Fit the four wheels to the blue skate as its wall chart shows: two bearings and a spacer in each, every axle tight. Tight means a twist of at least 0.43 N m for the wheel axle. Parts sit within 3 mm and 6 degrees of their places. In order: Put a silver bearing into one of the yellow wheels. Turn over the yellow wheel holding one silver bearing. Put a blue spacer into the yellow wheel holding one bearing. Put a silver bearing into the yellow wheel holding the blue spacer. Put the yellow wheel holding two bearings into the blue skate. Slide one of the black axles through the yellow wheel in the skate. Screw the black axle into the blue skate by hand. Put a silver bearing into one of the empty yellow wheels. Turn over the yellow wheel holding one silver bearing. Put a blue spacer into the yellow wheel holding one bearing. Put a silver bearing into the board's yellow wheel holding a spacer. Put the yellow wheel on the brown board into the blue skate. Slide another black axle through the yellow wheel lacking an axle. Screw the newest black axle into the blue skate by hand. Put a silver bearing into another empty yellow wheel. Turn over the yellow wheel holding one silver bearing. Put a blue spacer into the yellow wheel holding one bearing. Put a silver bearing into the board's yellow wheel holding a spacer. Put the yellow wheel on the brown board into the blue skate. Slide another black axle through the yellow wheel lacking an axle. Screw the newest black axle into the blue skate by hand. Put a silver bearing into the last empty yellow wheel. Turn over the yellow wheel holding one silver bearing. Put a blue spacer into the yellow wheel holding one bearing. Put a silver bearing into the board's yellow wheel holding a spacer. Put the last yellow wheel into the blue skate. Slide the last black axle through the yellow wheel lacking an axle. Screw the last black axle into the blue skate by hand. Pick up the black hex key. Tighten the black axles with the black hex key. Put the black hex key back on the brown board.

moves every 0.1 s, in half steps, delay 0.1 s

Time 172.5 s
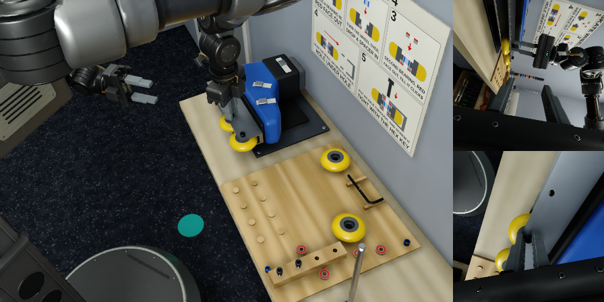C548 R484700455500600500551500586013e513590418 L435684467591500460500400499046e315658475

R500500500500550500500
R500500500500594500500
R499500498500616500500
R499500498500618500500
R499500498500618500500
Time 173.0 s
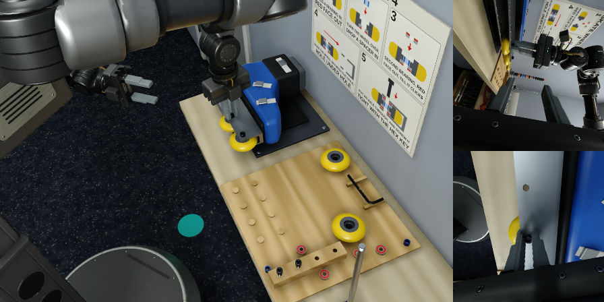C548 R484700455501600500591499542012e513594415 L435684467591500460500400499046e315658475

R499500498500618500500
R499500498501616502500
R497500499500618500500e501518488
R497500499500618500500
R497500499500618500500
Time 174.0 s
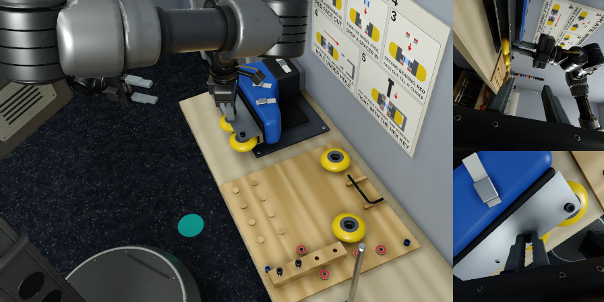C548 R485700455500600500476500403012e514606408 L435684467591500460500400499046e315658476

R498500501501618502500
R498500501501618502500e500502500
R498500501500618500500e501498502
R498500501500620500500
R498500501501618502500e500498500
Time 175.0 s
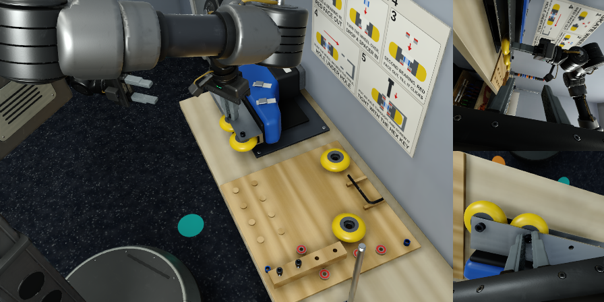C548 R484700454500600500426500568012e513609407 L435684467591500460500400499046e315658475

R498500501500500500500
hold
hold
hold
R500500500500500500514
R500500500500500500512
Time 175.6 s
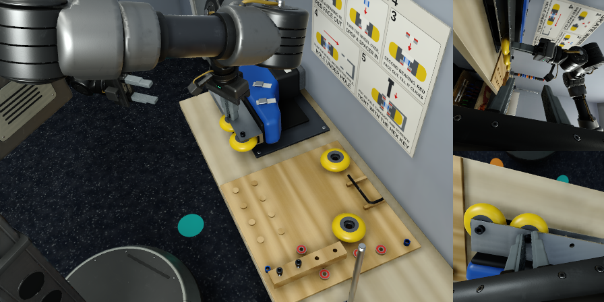C548 R484700454500600500428500570012e513610406 L435684467591500460500400499046e315658475

hold
hold
R503488497
R507470490500502500500e515472495
R522454475502506499512e530454478
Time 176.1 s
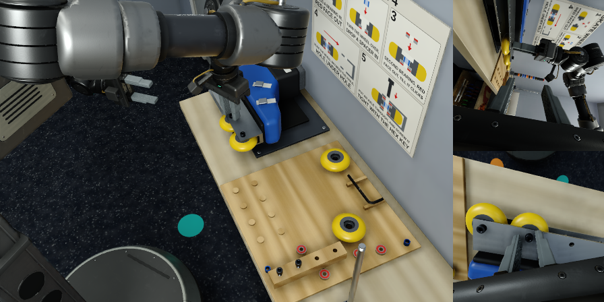C548 R485699454500600500428500570024e513609406 L435684467591500460500400499046e315658475

R541448449505514496500e542442451
R558460424504522494500e547448420
R569480410506526493500e540470399
R578494404506526493500e532482385
R579500403506526493500e523482380
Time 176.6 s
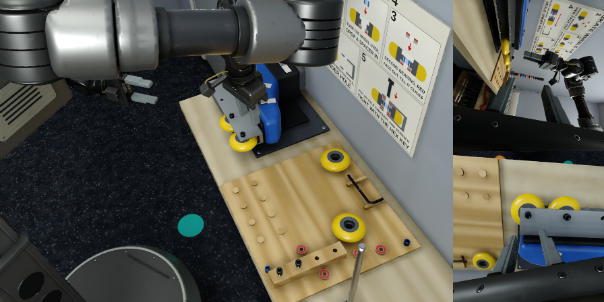C548 R499689436506600504442500581036e524597390 L435684467591500460500400499046e315658476

R576502405505528491500e513488382
R575500403504528489500
R577500402502528490500
R578500404503526492500
R578500404503526492500
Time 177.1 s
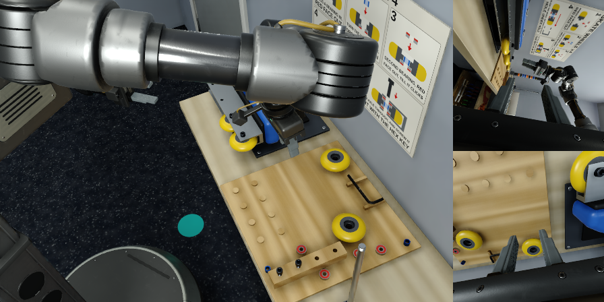C548 R520689410515599506465500594036e527593358 L435684467591500460500400499046e315658476

R576498405502528490500
R576498405501528488500
R577500407501528488500
R578512404502528490500
R577530402502528490500
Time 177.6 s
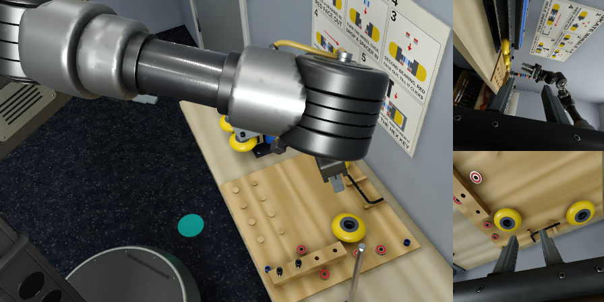C548 R542689384525597502490500600036e523585335 L435684467591500460500400499046e315658476

R574552406500526489500
R569572414500526489500
R556572434500520491500
R537554455499514494500e504524520
R517530475498508496500
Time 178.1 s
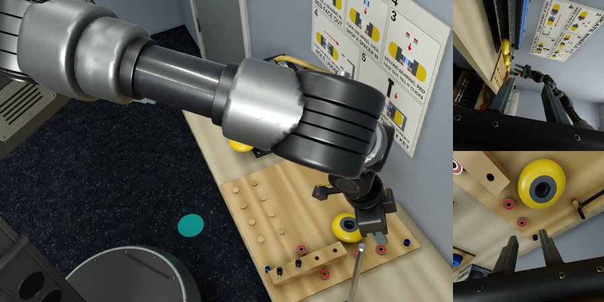C548 R560705362533594496513500599036e521588331 L435684467592500460500400499046e315659475

R506510493
hold
hold
hold
hold
R498510501
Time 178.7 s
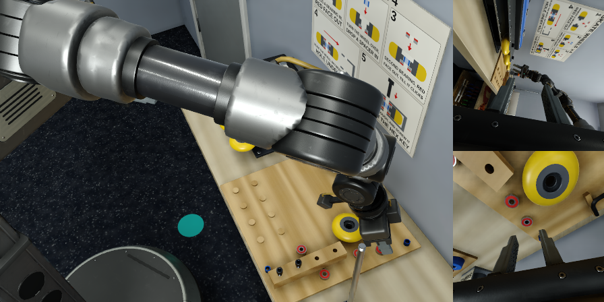C548 R561708360534594495515500599036e522589333 L435684467591500460500400499046e315659475

R498522501
R498530501
R501534502
R500526500
R500516500
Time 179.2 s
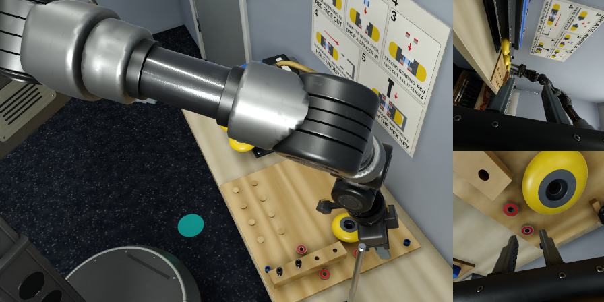C548 R561714360534594495515500599036e522594336 L435684467591500460500400499046e315659475

hold
hold
R500500500502500499464
hold
hold
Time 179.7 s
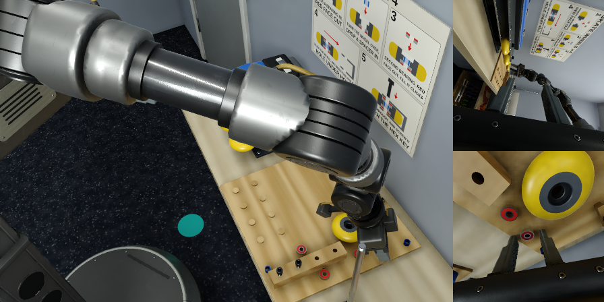C548 R561716360534594495515500599036e522595337 L435684467591500460500400499046e315659475

hold
hold
hold
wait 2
R498480505
R495460518500496500500
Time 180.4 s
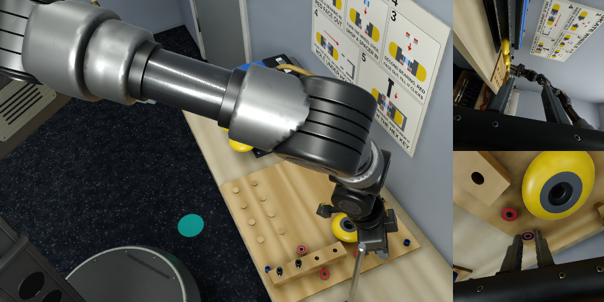C548 R561716360534594495515500599020e522595337 L435684467591500460500400499046e315659475

R489450544500486500500
R484450573500478500500
R480466597498470501500
R478486613498466501500
R476498618500464500500
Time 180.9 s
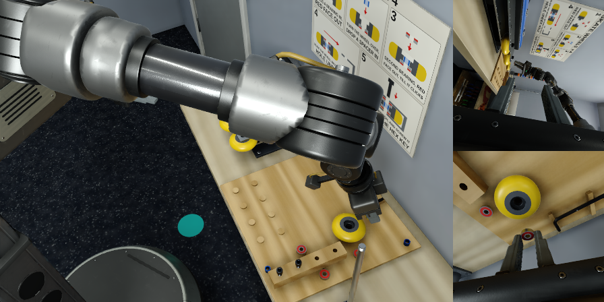C548 R557704378534594501496500600020e523590336 L435684467591500460500400499046e315659476

R476500618500464500500e513516558
R475500616500464500500e512516567
R477500615500464500500
R477504605500466500500
R479508595500468500500
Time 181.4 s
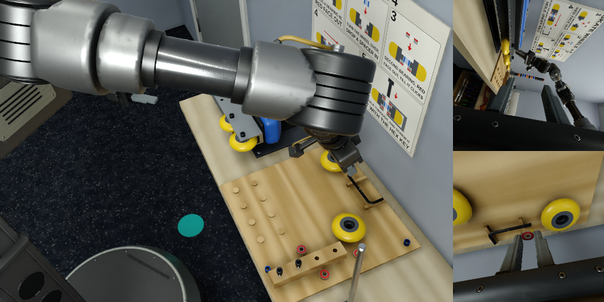C548 R551705410532594513462500593020e526596353 L435684467592500460500400499046e315658475

R485514566500476500500
R492514541502486499500
R495508518502494499500
hold
hold
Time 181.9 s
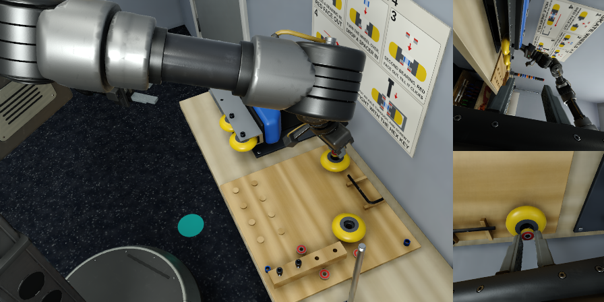C548 R548707423530594518448500586020e526600363 L435684467591500460500400499046e315658475

R500504500
R500508500
R497512499
R497512499
R500508500
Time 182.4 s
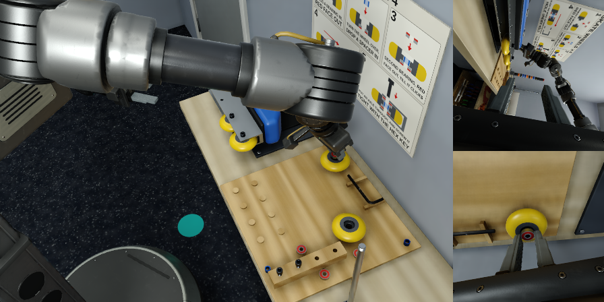C548 R547709423530594518449500586020e525601363 L435684467591500460500400499046e315658475

R500504500
R500502500
R500502500500500500514
R500502500500500500508
hold
hold
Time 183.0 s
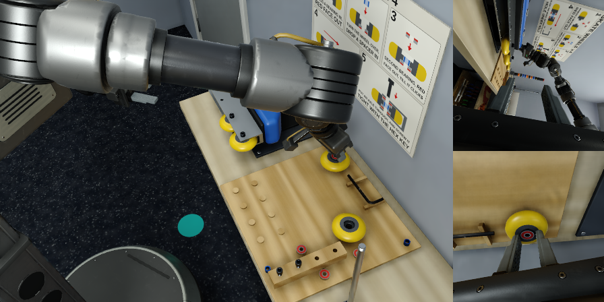C548 R547710423530594518449500586033e525602364 L435684467591500460500400499046e315658475

hold
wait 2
R503494503
R506490504500500500484
R505492502
hold
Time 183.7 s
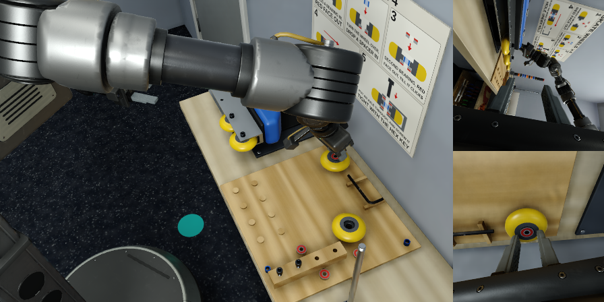C548 R548709423530594518449500586028e525602364 L435684467591500460500400499046e315658475

hold
hold
R500502500
R500504500
R500508500
R500510500
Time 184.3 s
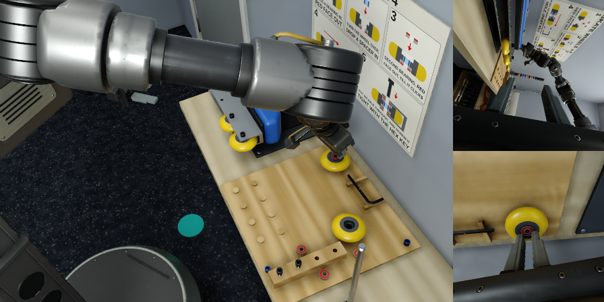C548 R548710423530594518449500586012e525602364 L435684467591500460500400499046e315658475

R500508500
R500508500
hold
hold
R497496499499490503500
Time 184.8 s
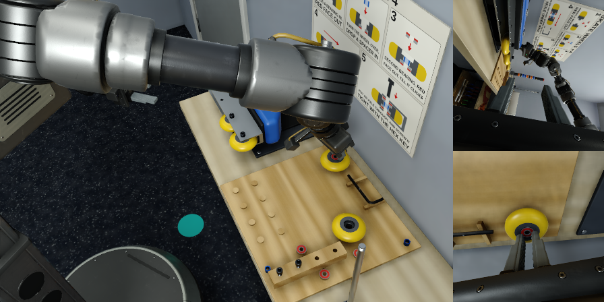C548 R548710423530594518449500586012e525603364 L434684467591500460500400499046e315658475

R497484499499478503540e506480489
R497482497500454500540e506472475
R489488496500434500540e504476470
R491492495500438500540e503484477
R495498498502458499540
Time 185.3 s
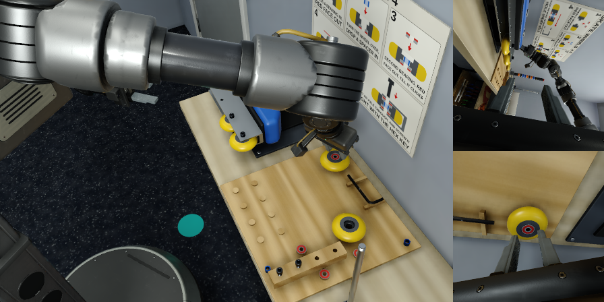C548 R547708423522594526424500565038e526598360 L435684467591500460500400499046e315658475

R500500500502480499538
R500500500500492500500
hold
hold
hold
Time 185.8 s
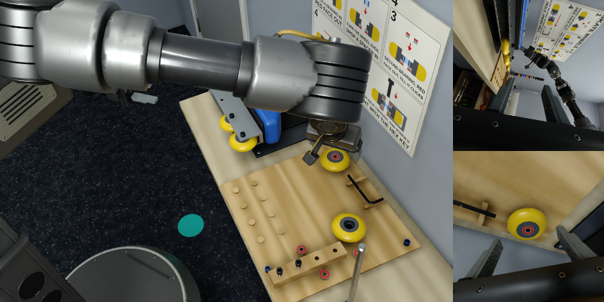C548 R547707422516594530412500548090e526597358 L435684467591500460500400499046e315659476

hold
R498510501
R498522501
R498530501
R499532498
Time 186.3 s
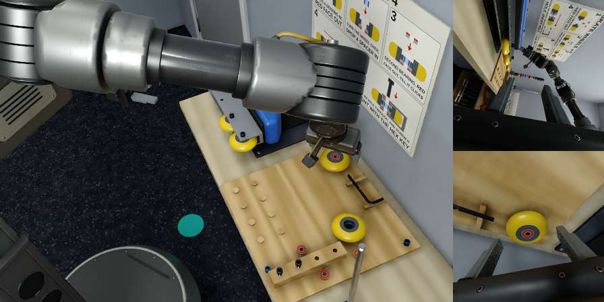C548 R546711423516594530412500548090e526599359 L435684467591500460500400499046e315659476

R500526500
R499516498
R500506500
hold
hold
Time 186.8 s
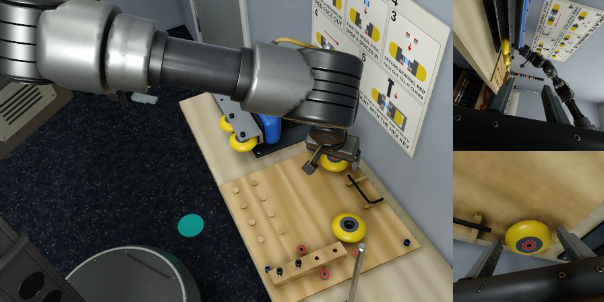C548 R547716423517594530412500548090e525603362 L435684467591500460500400499046e315659476

R500500500500502500460
R500500500500502500460
R497500499500500500460
R497500499500500500460
R500500500500500500460
R500500500500500500490
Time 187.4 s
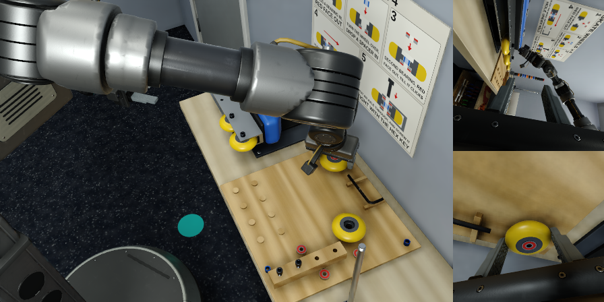C548 R546716422517594530413500549070e525603362 L435684467591500460500400499046e315659476

R500500500500500500490
R500500500500500500490
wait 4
R496478500500498500500
R487454499500492500500 L502500499
R453428503500476500500 L509498491
R413410506500456500500e510440458 L524498480
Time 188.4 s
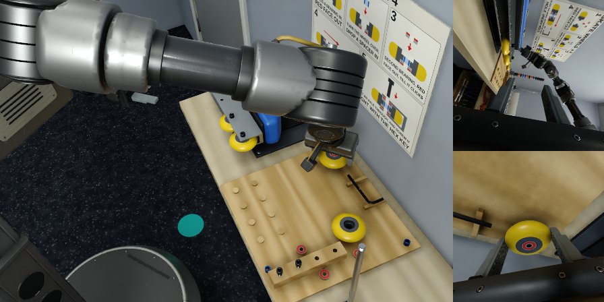C548 R545711422516594531411500546070e526600359 L435684467591500460500400499046e315659475

R375402510498434501500 L550498465
R351406514499418503500 L576498449
R353428519501410502500 L589498440498500501500
R362450524501408502500 L594496436
R379474532498408501500e510494566 L591496440
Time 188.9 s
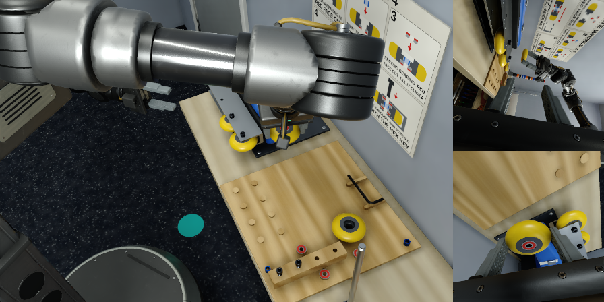C548 R513687425496594534401501485070e527587351 L450683456591500459500400500046e329661470

R394490538498408501500 L583498445
R418498541498412501500 L561500460
R435500540500420500500 L539500474
R457498530501440502500 L517498488
R476498520500462500500 L503498497
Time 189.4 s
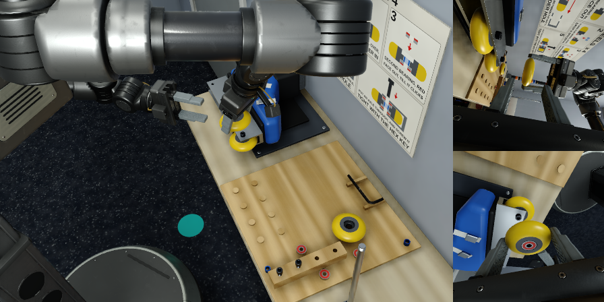C548 R487684435472594519444500417070e528588373 L470683443591500459500400500046e347661462

R489500509500482500500
R496500502
hold
hold
L511500495
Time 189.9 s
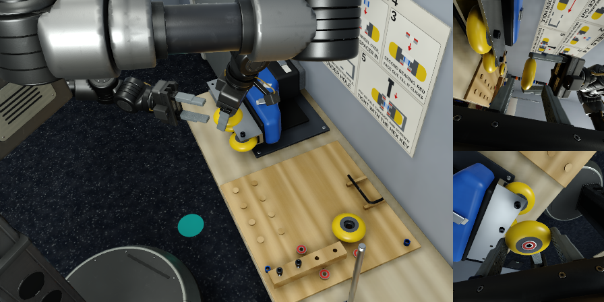C548 R484684437469594514460500409070e528588379 L470683443591500460500400500046e347661462

L524500489
L540500482
L550500475
L543500479
L527500488
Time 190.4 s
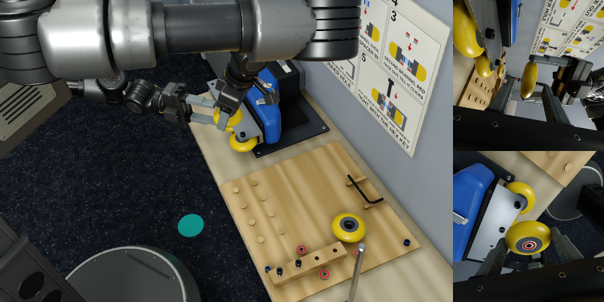C548 R484684437469594514459500409070e528588379 L479683439591500459500400500046e356659460

L511500495
hold
hold
L499500498500500500460
L500500500500500500460
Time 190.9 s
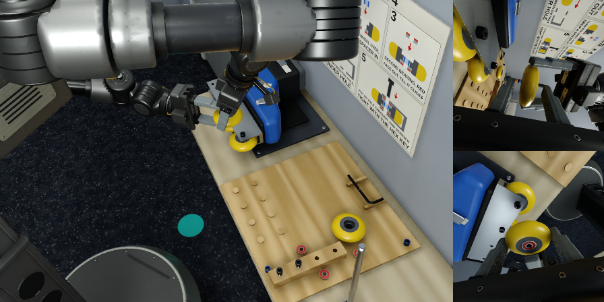C548 R483684437469594514459500409070e528588379 L482683438591500460500400500046e360657459

L500500500500500500460
L498500501500500500473
hold
hold
L500500500
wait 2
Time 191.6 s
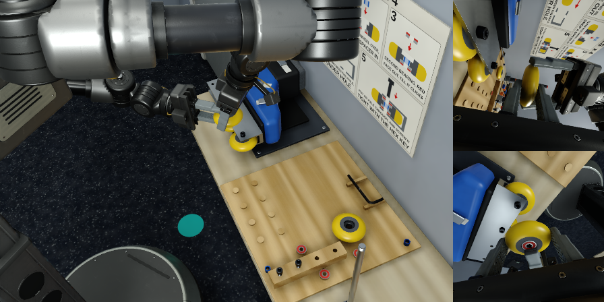C548 R484684437469594514459500409070e528588379 L482683438591500460500400500024e360657458

R500500500500500500524
hold
hold
hold
hold
hold
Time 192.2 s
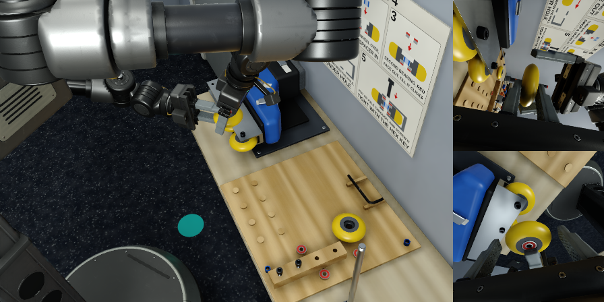C548 R484684437469594514459500409094e528588379 L482683438591500460500400500024e360657459

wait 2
L500498500505500498500
R498498501498500496500 L500498500529500487500
R500498500496500491500 L500500500557500475500e498494525
R500500500493500485500 L498500501580500462500
R497502499491500480500 L498500501597500457500
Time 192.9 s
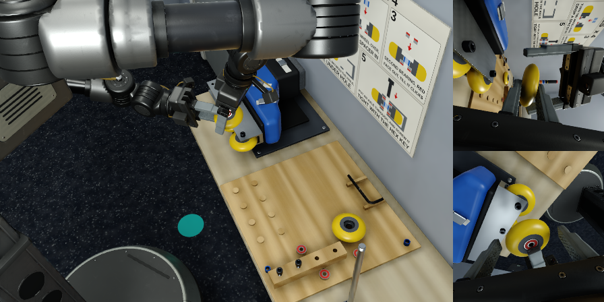C548 R484684437473596512459500409094e527588380 L483683437591500459487405471024e360657461

R497500499489500476500 L498498501604500454500
R500500500489500476500e486488563 L500498500604500454500
R501500502489500476500 L500500500606500453500
R500500500490500478500 L500500500603500452500
R500500500493500484500 L500500500605500451500
